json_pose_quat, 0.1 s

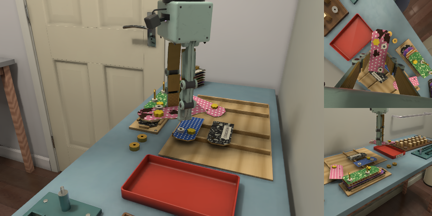R 647 336 1056, -1 1 -100, -64 77 1, 64. Camera 808 -215 1302, -32 86 -41, 94 35 1
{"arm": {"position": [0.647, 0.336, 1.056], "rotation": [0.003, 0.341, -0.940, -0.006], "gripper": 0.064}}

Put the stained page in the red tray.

{"arm": {"position": [0.672, 0.290, 1.056], "rotation": [0.000, 0.266, -0.964, -0.001], "gripper": 0.063}}
